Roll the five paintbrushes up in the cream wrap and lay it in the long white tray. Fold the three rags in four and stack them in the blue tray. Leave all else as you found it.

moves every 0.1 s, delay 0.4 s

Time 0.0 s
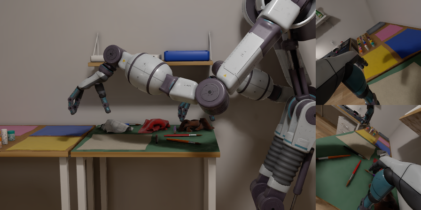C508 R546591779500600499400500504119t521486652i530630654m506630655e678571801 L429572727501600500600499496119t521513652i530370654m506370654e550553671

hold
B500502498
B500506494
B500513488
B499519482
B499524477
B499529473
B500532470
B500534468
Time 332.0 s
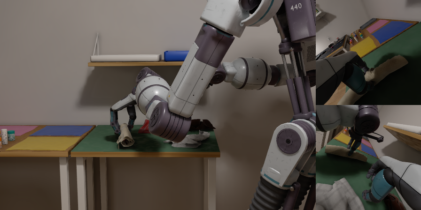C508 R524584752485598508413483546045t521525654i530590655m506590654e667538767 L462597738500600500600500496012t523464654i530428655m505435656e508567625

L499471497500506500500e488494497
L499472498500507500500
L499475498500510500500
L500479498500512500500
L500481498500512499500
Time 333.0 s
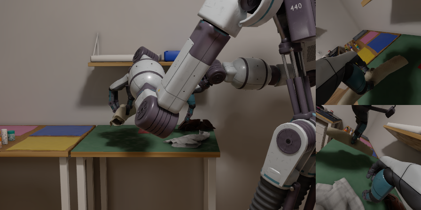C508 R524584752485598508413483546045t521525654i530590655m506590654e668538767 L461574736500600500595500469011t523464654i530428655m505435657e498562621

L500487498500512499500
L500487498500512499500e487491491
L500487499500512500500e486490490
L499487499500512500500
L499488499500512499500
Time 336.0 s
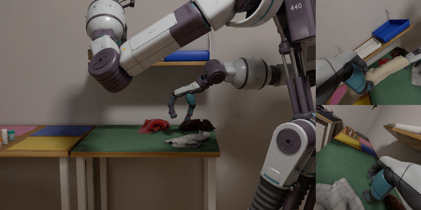C508 R524584752485598508413483546045t521525654i530590655m506590654e667538767 L460509741500600500486500401011t523464654i530429655m505435657e461524626

L501486536
L501488536
L501492535
L500496533
L500499532
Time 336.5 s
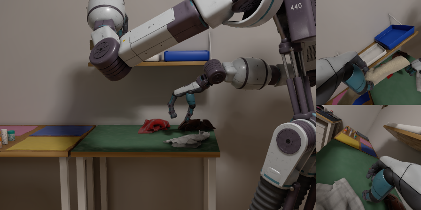C508 R524584752485598508413483546045t521525654i530590655m506590654e667538767 L461500755500600500484500401011t523464654i530429655m505435657e460515640

L501500531
L501500532
L501501532
L501501533
L500502533
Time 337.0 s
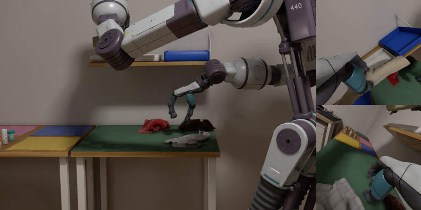C508 R524584752485598508413483546045t521525654i530590655m506590654e667538767 L462497773500600499484499401011t523464654i530429655m505435657e463508656

L500502531
L501503529
L501503524
L500503517
L500501508
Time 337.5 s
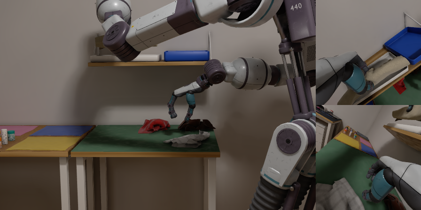C508 R524584752485598508413483546045t521525654i530590655m506590654e667538767 L462498791500600499484499401011t523464654i530429655m505435657e469501670

hold
L500500500
hold
hold
hold
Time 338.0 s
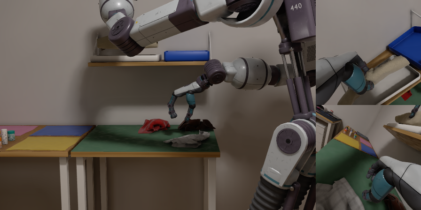C508 R524584752485598508413483546045t521525654i530590655m506590654e667538767 L463499801500600500484500401011t523463654i530429655m505435657e473496678

hold
hold
hold
hold
hold
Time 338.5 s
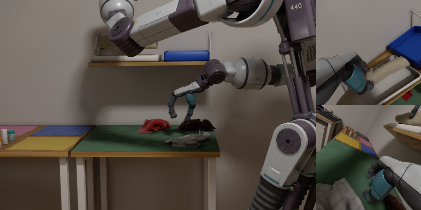C508 R524584752485598508413483546045t521525654i530590655m506590654e668538767 L463499801500600500484500401011t523464654i530429655m505435657e473496678

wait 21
L499502500500501500500
L498505500
L497509500500501500500
L497511500500502500500
L497513500500503500500
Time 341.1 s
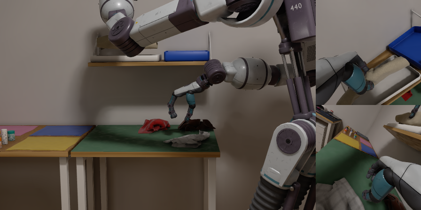C508 R524584752485598508413483546045t521525654i530590655m506590654e668538767 L463499801500600500484500401011t523464654i530429655m505435657e473497678

L498513500
L499514500500501500500
L500514500
L500514500
L500512501
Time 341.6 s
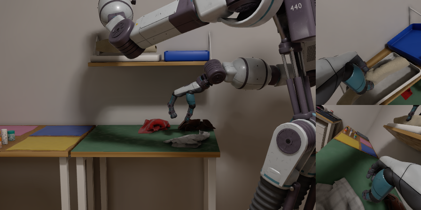C508 R524584752485598508413483546045t521525654i530590655m506590654e668538767 L461504801500600500480500402011t523464654i530429655m505435657e473498677

L500510505
L500509508
L501506509
L501503508
L500502504
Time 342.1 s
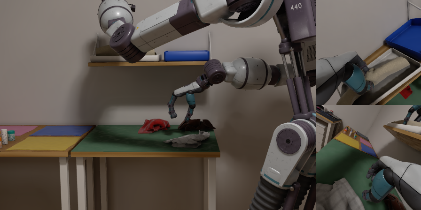C508 R524584752485598508413483546045t521525654i530590655m506590654e668538767 L461511801500600500479500402011t523464654i530429655m505435657e474502676

L500501501
hold
hold
hold
hold
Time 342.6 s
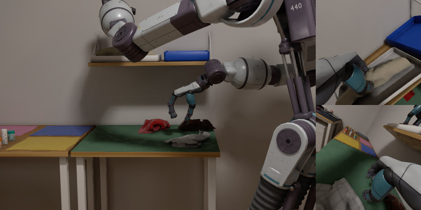C508 R524584752485598508413483546045t521525654i530590655m506590654e667538767 L462514805500600500479500402011t523464654i530429655m505435657e476502679

hold
hold
hold
hold
hold
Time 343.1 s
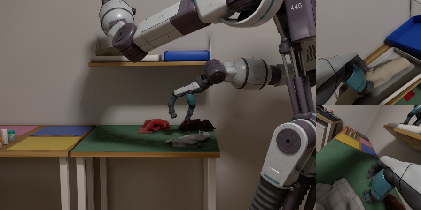C508 R524584751485598508413483546045t521525654i530590655m506590654e668538767 L462514805500600500479500402011t523464654i530429655m505435657e476502679

L500501501
L500502501
L500504502
L500506502
L500500500
hold
